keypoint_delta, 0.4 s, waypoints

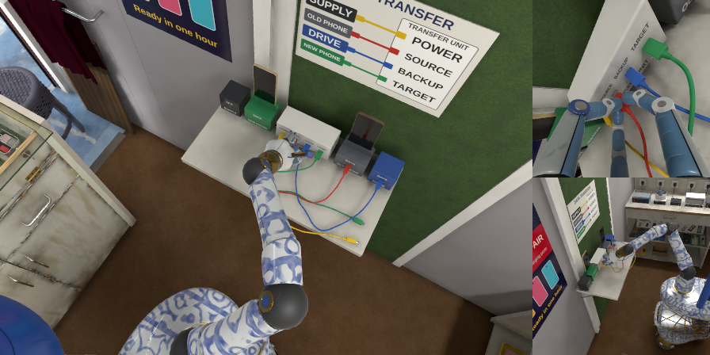R 83 1046 579, 39 64 66, -29 76 -57, 7, tips 0 -7 141, 14 2 144, -13 2 144. Base. Camera 1089, 1 91 41, 100 -1 0

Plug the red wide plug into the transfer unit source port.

R505501510499505496503495503t500503499i482495490m518495490 B500500500
